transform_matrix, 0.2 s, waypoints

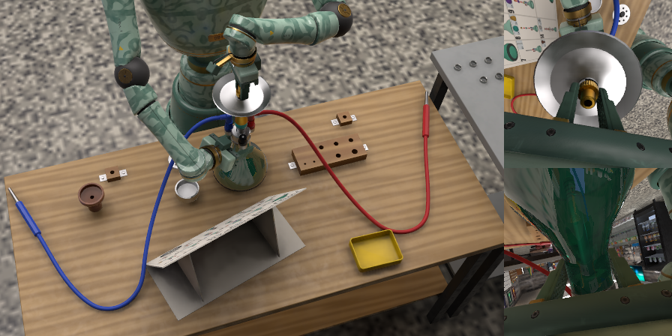R 389 -7 141, -42 81 -41, -89 -46 1, 57. L 390 -9 383, 1 1 -100, -100 -3 -1, 27. Base. Camera 1442 -379 1719, -51 20 -84, 32 95 3
right matrix: 0.184 -0.889 -0.420 0.389 -0.368 -0.458 0.809 -0.007 -0.911 0.006 -0.411 0.141; gripper: 0.057
left matrix: 0.029 -1.000 0.009 0.390 -1.000 -0.029 0.009 -0.009 -0.009 -0.010 -1.000 0.383; gripper: 0.027
base: 0.000 0.000 0.000

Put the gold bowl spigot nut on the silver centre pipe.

right matrix: 0.183 -0.889 -0.420 0.388 -0.365 -0.458 0.811 -0.007 -0.913 0.005 -0.408 0.142; gripper: 0.051
left matrix: 0.013 -1.000 0.007 0.390 -1.000 -0.013 0.008 -0.010 -0.008 -0.007 -1.000 0.381; gripper: 0.021
